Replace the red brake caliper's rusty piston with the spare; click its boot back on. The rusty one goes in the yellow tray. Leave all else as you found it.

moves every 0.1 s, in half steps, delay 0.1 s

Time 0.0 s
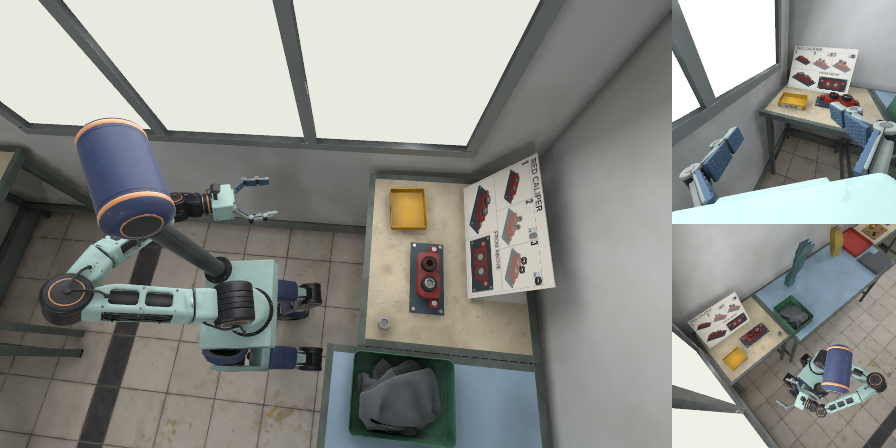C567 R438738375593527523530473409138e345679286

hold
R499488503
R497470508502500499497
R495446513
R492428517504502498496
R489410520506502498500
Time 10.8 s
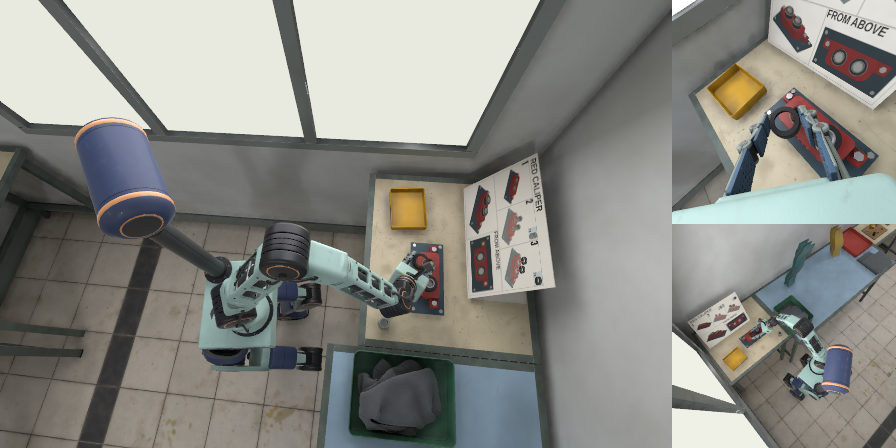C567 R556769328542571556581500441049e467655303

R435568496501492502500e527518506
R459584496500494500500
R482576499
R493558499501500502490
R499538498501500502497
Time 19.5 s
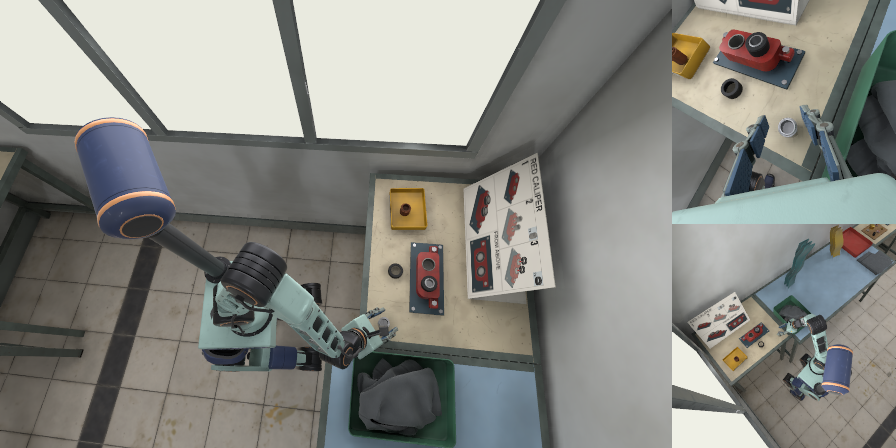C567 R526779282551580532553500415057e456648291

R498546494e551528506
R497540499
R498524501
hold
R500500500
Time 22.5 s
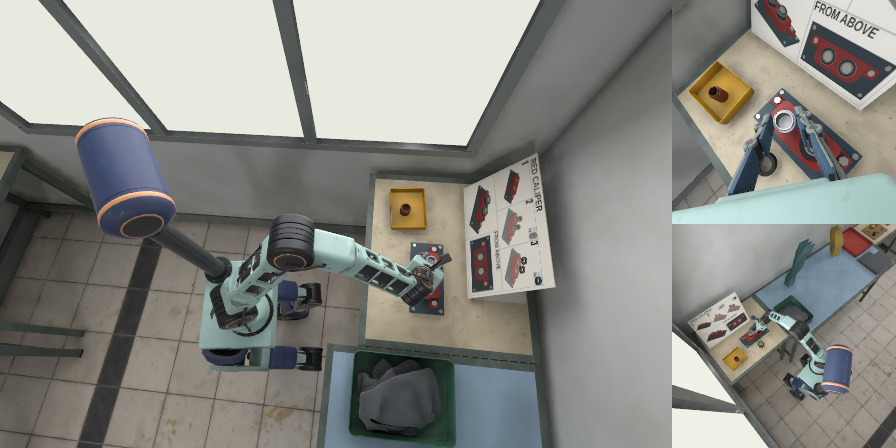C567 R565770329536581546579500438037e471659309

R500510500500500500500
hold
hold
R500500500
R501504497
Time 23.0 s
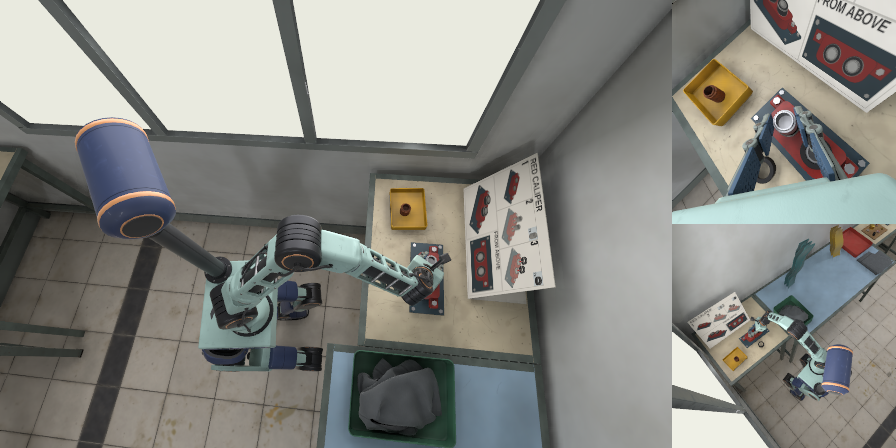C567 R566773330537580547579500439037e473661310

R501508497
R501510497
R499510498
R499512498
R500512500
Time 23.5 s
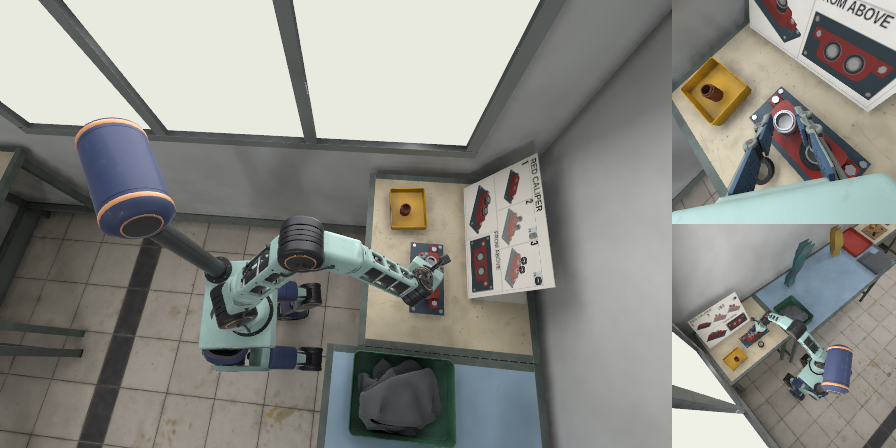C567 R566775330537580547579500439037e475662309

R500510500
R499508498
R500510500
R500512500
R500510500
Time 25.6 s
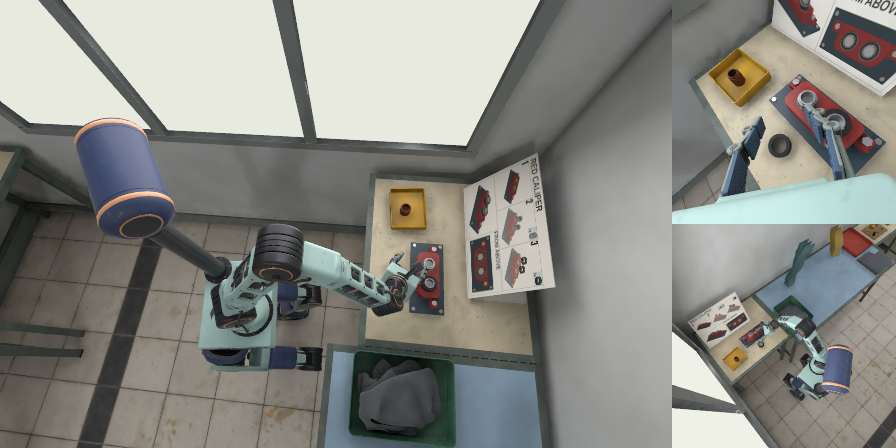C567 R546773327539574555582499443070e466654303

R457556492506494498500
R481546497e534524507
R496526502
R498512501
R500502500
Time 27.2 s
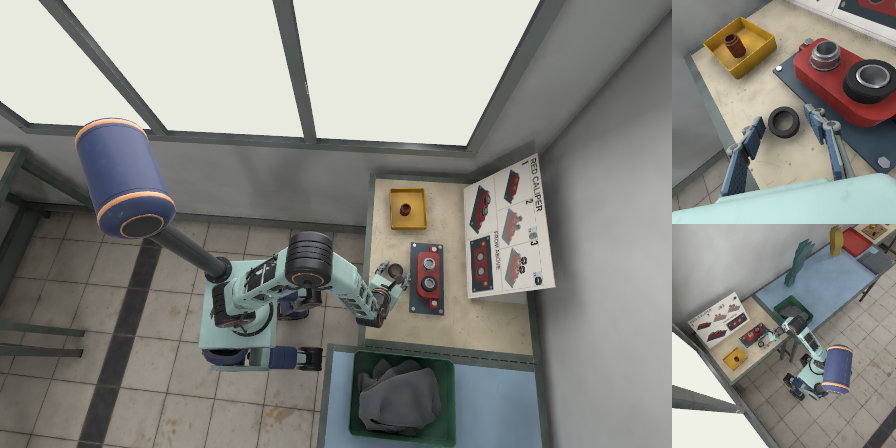C567 R538793326537571559585500447070e479664302

hold
hold
hold
hold
hold
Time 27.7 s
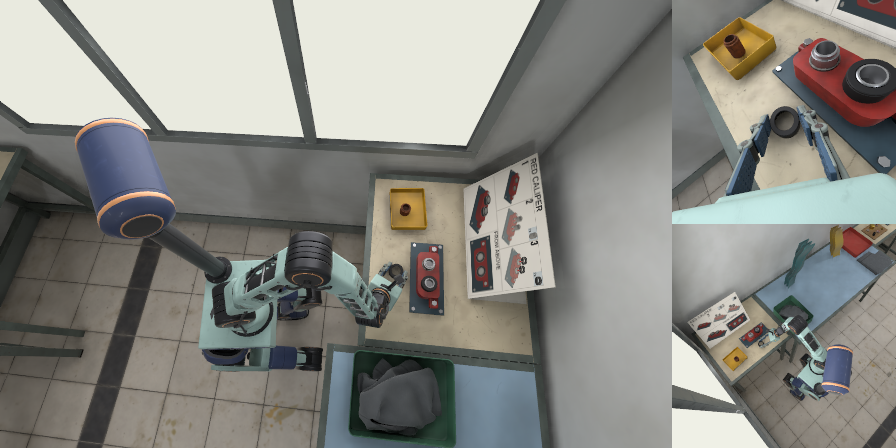C567 R538793326538571559584500446047e479664302

hold
R500480500
R500456500
R506426499
R519408503
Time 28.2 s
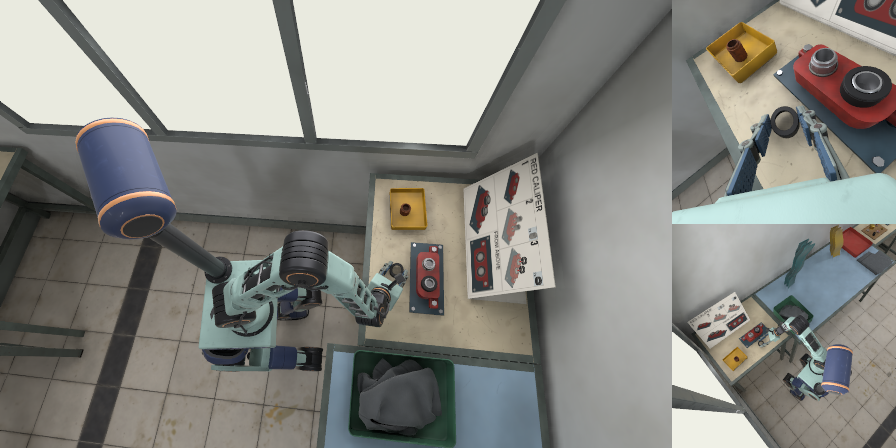C567 R538788326538571559584500446046e475660302

R549416507500504500500
R579440511500508500500
R601468513501512502500
R603490512500512500500
R576512509500508500500
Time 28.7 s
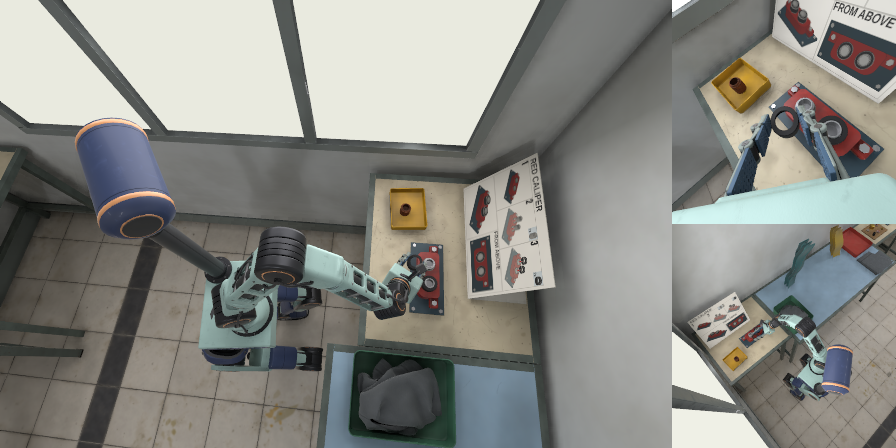C567 R554770328541572557581500441046e468655302

R541526504502506499500
R516520502501504497500
R504510500
hold
R498502501
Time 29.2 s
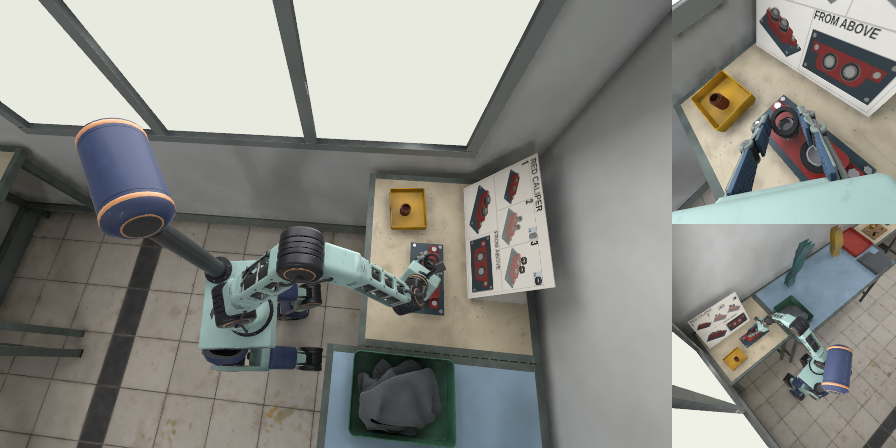C567 R565773329543571555578500438046e475661304

hold
hold
R500516500e510510509
R500534500
R500534500
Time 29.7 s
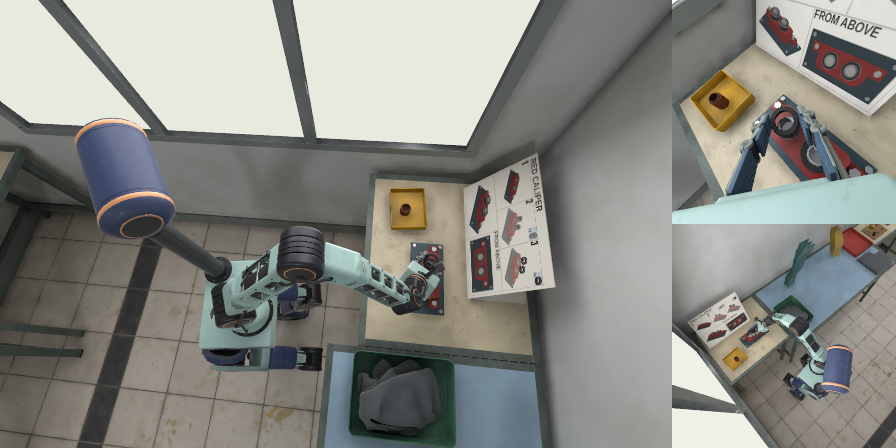C567 R565775329544571555578500438046e476661304

R501522497500500500497
R499508498
R500508500500500500505
hold
R501502502498500501490
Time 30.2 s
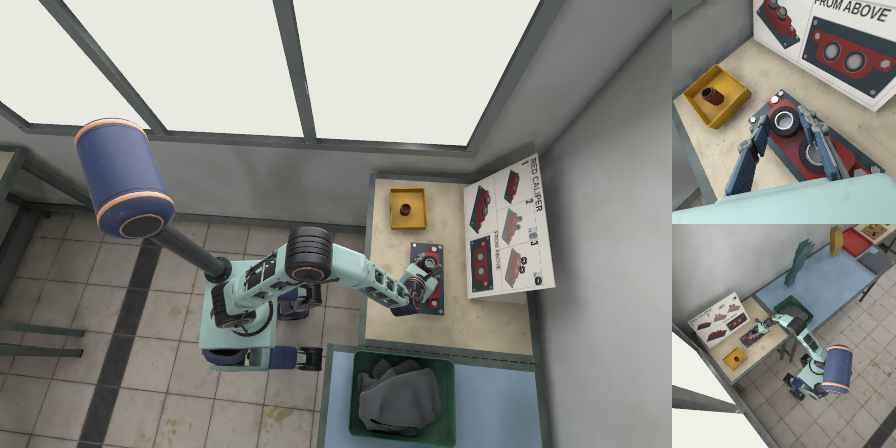C567 R565780329544571555578500438049e479664305

hold
R501504502500500500500
R501510502
R501518502
R501524502
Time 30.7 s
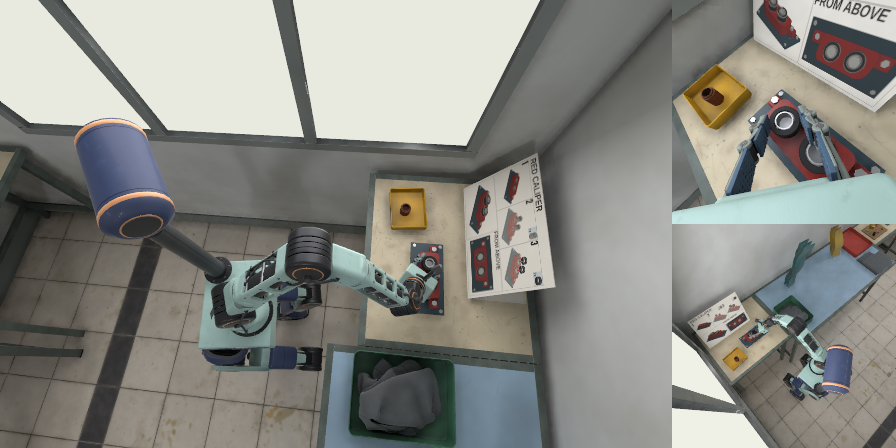C567 R565780329544571555578500438049e479664305

R501532502
hold
hold
R503522503
R503512501
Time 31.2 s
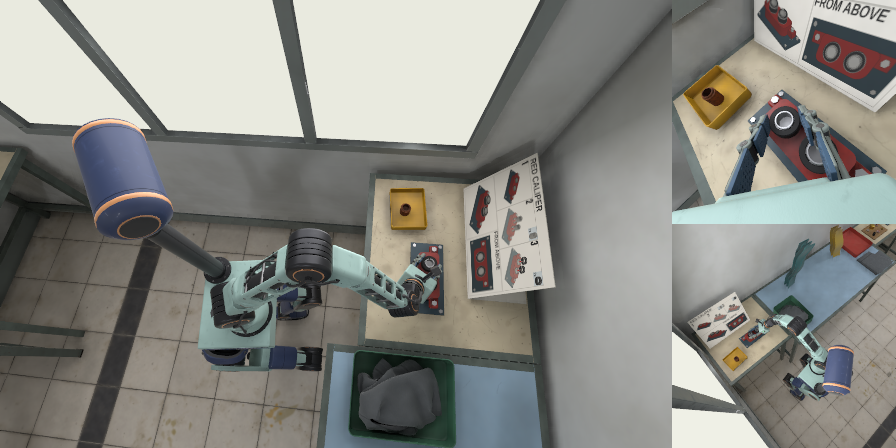C567 R565780329545570556578500438049e480665304

R503502501
R503494501
hold
R503492501
hold
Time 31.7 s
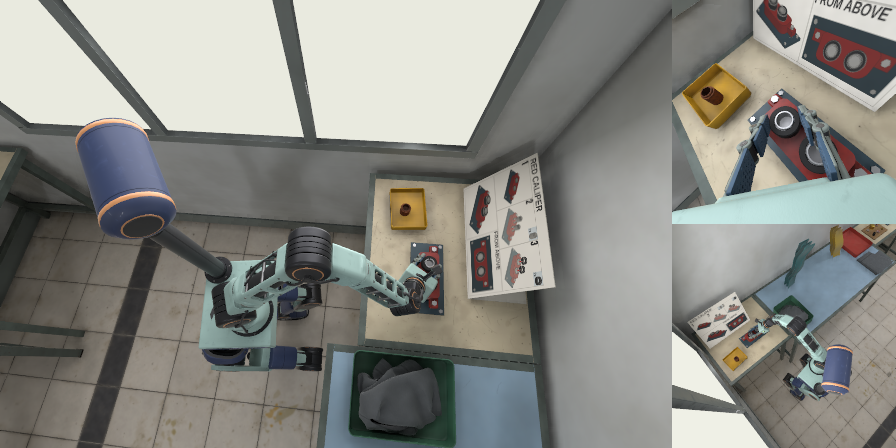C567 R565780329544571555578500438049e478664305

hold
R501496502
R500500500500500500516
hold
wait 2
R500498500
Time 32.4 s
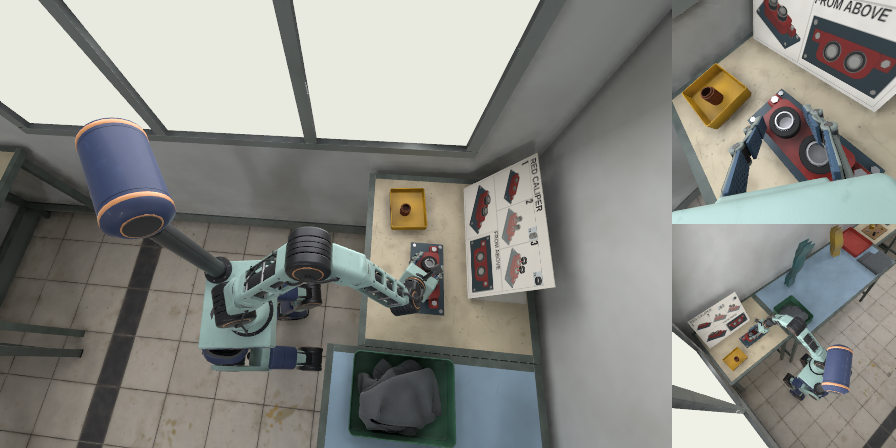C567 R565780329544571555578500438066e479664305

R500482500
R499460498500500500540
R491434489500500500540
R481414478500500500540
R470412461501500502540
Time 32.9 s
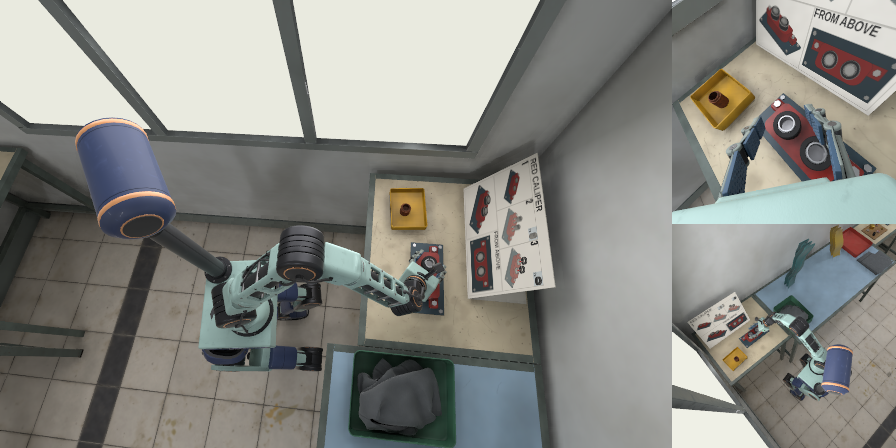C567 R564772328544571555578500438077e473659304

R461422451501500502540
R466442456500500500534
R475464472
R489484485
hold
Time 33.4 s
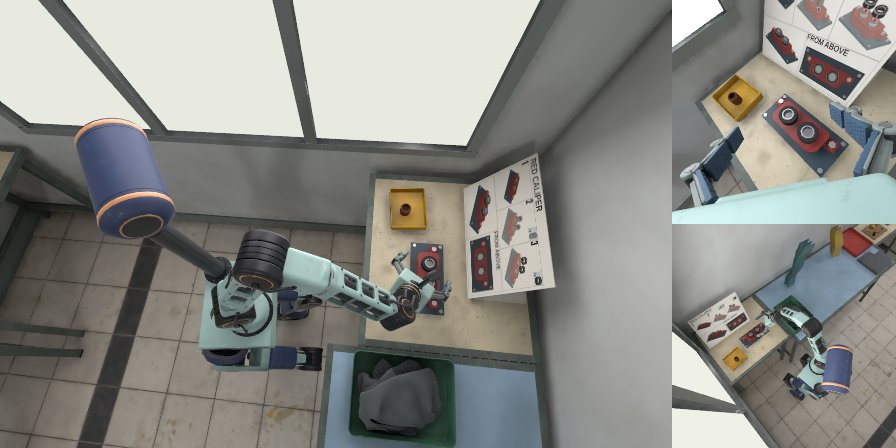C567 R556753318544571555578499437137e458649298

hold
hold
hold
hold
hold
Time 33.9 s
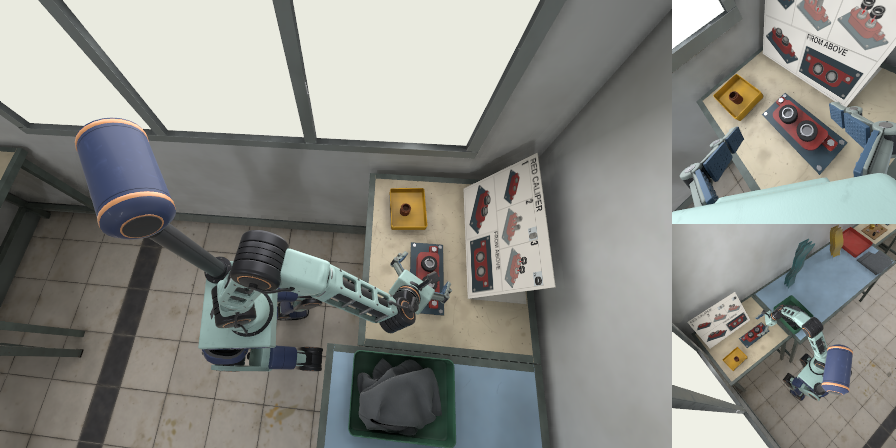C567 R556753317544571555578500438137e458649298

hold
hold
hold
hold
hold
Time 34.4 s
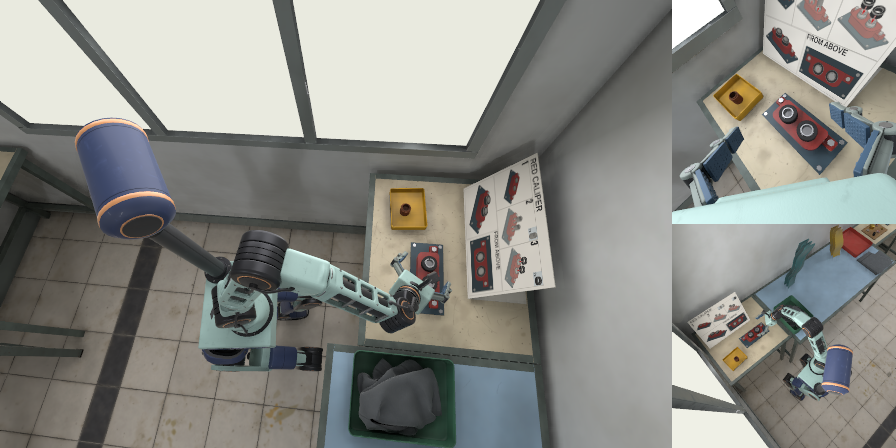C567 R556753317544571555578500438137e458649298

done
